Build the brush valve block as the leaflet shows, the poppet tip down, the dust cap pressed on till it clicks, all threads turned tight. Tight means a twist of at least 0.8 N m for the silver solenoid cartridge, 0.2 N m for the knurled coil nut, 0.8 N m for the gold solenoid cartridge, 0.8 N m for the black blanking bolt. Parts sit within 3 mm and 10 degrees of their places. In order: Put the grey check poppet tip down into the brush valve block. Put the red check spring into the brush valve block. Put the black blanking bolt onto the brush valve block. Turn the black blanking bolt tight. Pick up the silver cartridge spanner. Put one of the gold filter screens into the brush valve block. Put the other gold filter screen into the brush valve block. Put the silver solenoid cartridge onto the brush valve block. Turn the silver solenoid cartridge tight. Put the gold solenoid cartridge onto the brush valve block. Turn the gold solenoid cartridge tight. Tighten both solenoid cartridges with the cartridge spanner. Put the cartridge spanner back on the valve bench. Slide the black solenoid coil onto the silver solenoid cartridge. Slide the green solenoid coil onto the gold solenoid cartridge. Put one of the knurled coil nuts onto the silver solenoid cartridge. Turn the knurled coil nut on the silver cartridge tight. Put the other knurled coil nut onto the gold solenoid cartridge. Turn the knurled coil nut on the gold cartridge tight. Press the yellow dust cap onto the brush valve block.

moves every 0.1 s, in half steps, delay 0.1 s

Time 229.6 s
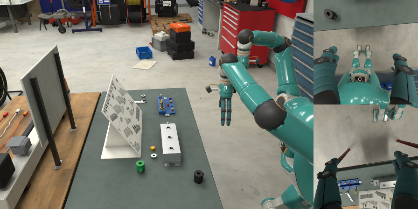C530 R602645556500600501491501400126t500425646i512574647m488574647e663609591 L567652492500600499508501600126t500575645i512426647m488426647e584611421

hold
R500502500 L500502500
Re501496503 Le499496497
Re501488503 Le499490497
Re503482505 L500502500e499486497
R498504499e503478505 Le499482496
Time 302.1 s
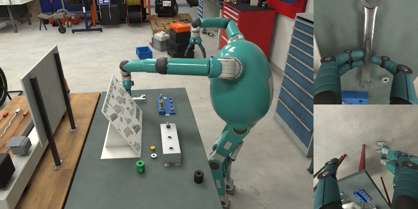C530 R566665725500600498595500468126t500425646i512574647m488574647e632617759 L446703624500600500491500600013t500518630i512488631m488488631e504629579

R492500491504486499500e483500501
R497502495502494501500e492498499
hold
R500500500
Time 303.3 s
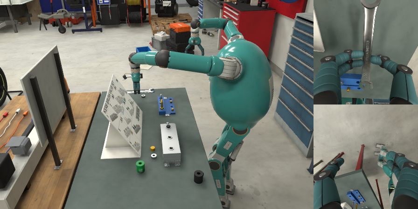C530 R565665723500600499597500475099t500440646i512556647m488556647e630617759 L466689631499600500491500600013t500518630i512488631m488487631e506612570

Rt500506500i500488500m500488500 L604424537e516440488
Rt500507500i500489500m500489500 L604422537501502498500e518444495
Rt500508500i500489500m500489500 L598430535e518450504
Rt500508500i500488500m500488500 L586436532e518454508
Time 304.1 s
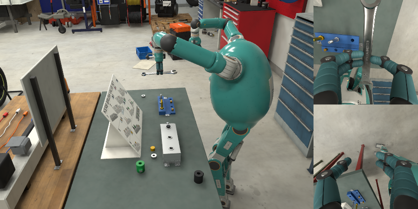C530 R565665724500600499597500475052t500459646i512528647m488528647e630617759 L499665643499600500492500600013t500517629i512488631m488487631e512594570

Rt500512500i500493500m500493500
R500500500t500512500i500494500m500494500
Rt500513500i500496500m500496500
Rt500503499i500497499m500497499 B500502502
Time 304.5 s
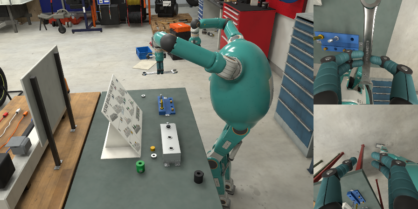C530 R564665724500600499597500475031t500472646i512520647m488520647e630617759 L499665643500600500492500600013t500517629i512488631m488487631e512594570

Rt500510497i500491497m500491497 B499505505
Rt500503499i500498499m500498499 B498509508
Rt500509498i500495499m500495499 B497513512
Rt500500501i500504501m500504501 B496516516
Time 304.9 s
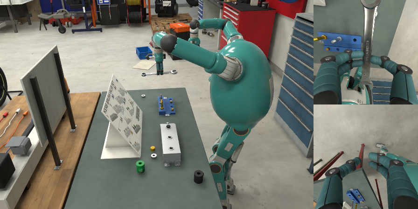C530 R562666720500600499597500477018t500480644i512515645m488515645e628617757 L498665638500600500490500600013t500517629i512488631m488487631e512595567

Rt500502500i500500501m500500501 B495519519
Rt500498501i500504501m500504501 B494522521
Rt500499501 B493525524
B493528527
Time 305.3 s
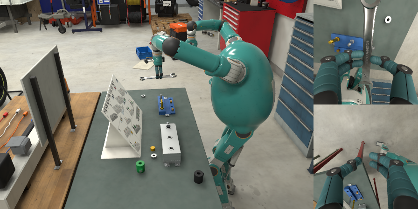C530 R554666706500600499599500483019t500481645i512517646m488517646e616617746 L495665620500600500483500599013t500517629i512488631m488487631e515595548

B492530530
B491532532
B491534533
B491536534
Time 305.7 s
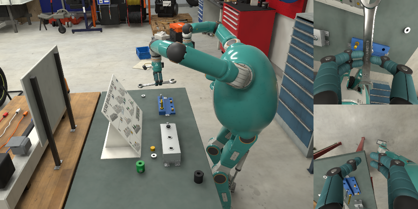C530 R545665685500600499600500493020t500481645i512518646m488518646e603617732 L495665594500600500474500597013t500517629i512488631m488487631e521595524

B490537536
B490538537
B490538537
B489538538
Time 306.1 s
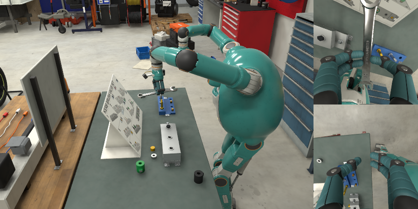C530 R536665660500600499600500504020t500481645i512518646m488518646e589617713 L496665563500600500463500593013t500517629i512488631m488487631e531595498

B489538538
B490537537
B491536535
B491535534
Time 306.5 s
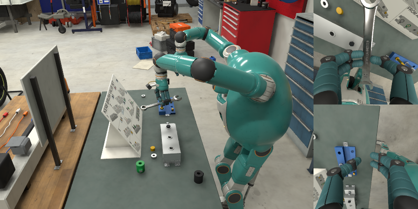C530 R531665637500600499599500514020t500481645i512518646m488518646e579617697 L501665537500600500454500589013t500517629i512488631m488487631e540595478

B491534533
L502498501 B491532532
B492530530
B493528527
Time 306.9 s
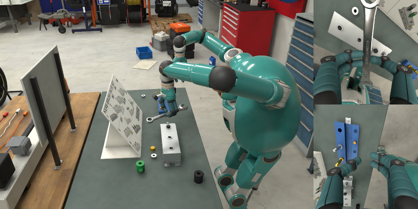C530 R528665613500600500597500524020t500481645i512518646m488518646e570617678 L509665511500600500446500584013t500517629i512487631m488487631e553595456

B494525524
B494522521
B495519519
B496516516
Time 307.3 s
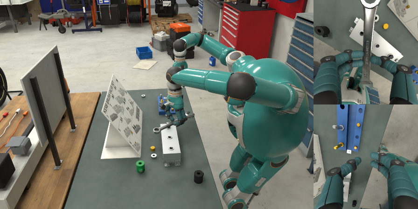C530 R528665596500600500595500531020t500481645i512518646m488518646e565617663 L515665493500600500440500580013t500517629i512487631m488487631e565595440

B497512512
B498509508
B499505505
hold
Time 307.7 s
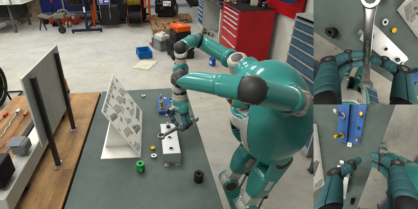C530 R528665588500600500594500534020t500481645i512518646m488518646e562617655 L519665484500600500437500578013t500517629i512487631m488487631e571595433

hold
L511512525498466499500
L525526546499430497500t500488493i500510495m500511494
L536534560499408496500t500486491i500512493m500513492
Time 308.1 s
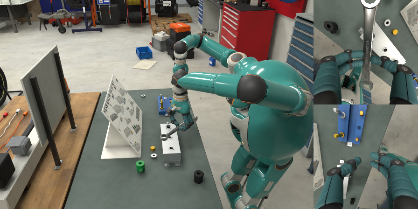C530 R528665588500600499594500534020t500481645i512518646m488518646e562617654 L522668489501600499420501559013t500517629i512488631m488487631e570594435

L538538566499398496500e483482547
L538540571499390496500e482480555
L540540572499388496500e484482556
L542540572502386494500e486484558
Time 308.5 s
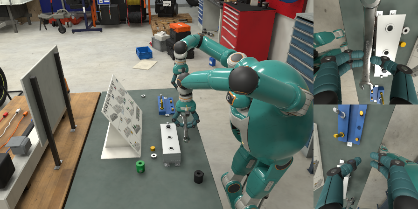C530 R528665588500600499594500534020t500481645i512518646m488518646e562617654 L530677504504600500401504484013t500517629i512488631m488488631e566590446

L543542570502386494500e489482562
L541542570504386495500e494478565
L541540570505388497500e498476573
L536534560504404499500
